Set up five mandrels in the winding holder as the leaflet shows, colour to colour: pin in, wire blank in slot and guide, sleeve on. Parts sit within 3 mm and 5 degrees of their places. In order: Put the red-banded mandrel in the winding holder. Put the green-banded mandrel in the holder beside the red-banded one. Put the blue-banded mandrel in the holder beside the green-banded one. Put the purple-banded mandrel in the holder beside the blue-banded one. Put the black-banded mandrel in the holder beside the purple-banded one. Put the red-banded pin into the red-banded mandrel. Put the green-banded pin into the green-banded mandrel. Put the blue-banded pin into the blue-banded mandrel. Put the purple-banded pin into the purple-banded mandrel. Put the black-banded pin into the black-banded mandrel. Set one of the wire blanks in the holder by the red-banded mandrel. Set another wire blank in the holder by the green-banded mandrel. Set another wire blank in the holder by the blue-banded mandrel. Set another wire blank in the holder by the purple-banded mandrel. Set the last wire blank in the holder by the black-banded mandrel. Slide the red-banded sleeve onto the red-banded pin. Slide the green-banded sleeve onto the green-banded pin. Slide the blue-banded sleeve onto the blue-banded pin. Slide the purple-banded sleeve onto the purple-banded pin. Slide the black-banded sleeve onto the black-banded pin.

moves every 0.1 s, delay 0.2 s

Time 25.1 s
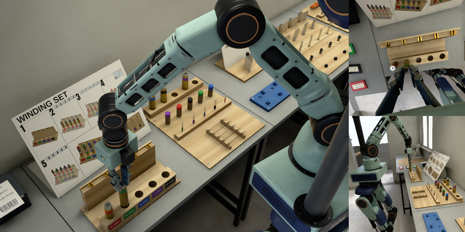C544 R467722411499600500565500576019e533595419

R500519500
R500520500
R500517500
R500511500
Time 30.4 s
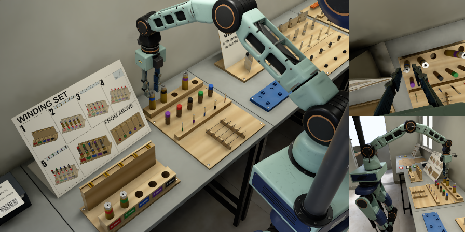C544 R481732525499600499572501569036e540622475

hold
hold
R500500500500500500464
hold
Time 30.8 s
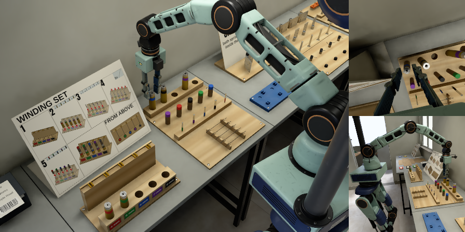C544 R481733525499600500572501569036e540622475

hold
hold
hold
hold
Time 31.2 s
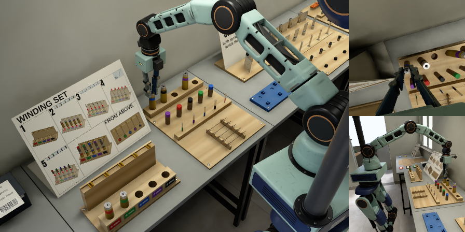C544 R481733525499600500572501569019e540622475

R500498500
R500485500
R501471499500501500500
R503464493500506500500
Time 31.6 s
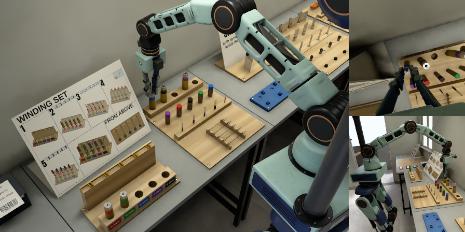C544 R481731525499600500572501569019e541620474

R507465486500512500500
R511472477500516499500
R514481470499517499500
R515488466499517500500
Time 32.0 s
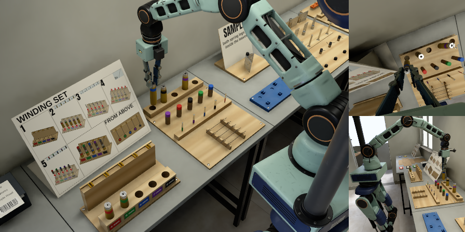C544 R484716519499600500582501557019e545607468

R516492463499518500500
R515496462499518499500
R513499461499518499500
R512500462499518499500
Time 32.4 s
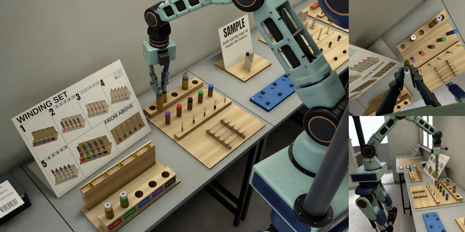C544 R491712503499600500595501532019e549594457

R511500461499518500500
R510501461500517500500
R508501460500517500500
R506500460499518499500
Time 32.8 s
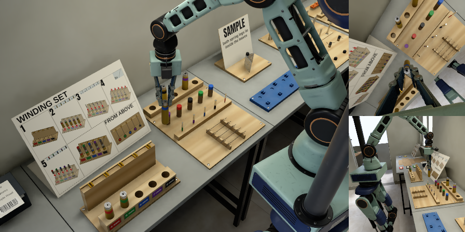C544 R496713486499600500600501505019e552586446

R504501459499518499500
R502501459499518500500
R500501458499518500500
R497500459499518500500
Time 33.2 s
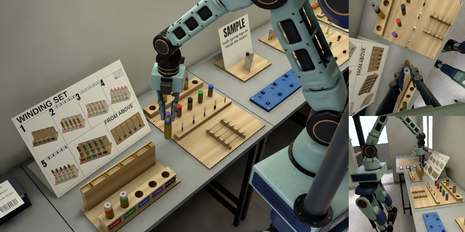C544 R498713468499600500597501478019e553582436

R494501460499518499500
R491501460500518500500
R488501461500517500500
R485501462499517500500
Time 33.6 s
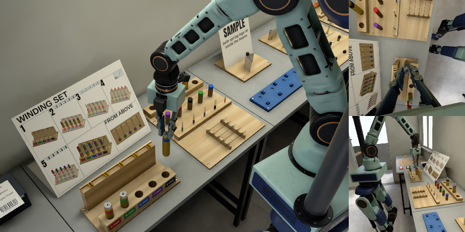C544 R496714450500600500587500452019e552580426

R482501463499518500500
R479501465500518500500
R477501467500518500500
R474504468499516501500e486510486
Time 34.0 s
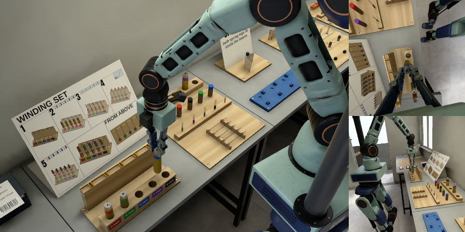C544 R489714434500600500571500430019e549582417

R473507471499514501500e484512487
R480511479500509500500e484513490
R487513488
R494509495
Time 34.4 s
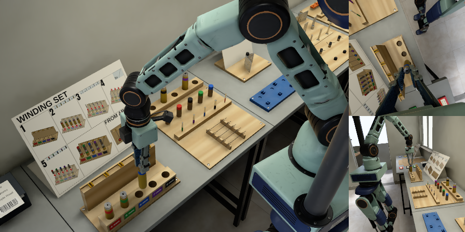C544 R478717421501600500555500417019e542587410

hold
hold
hold
R500502500
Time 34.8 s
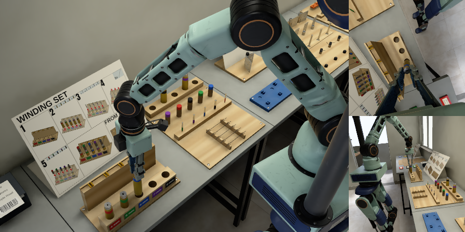C544 R477719420500600500555500417019e540589410

R501504500501500499500
R501506500
R500508500
R500513501
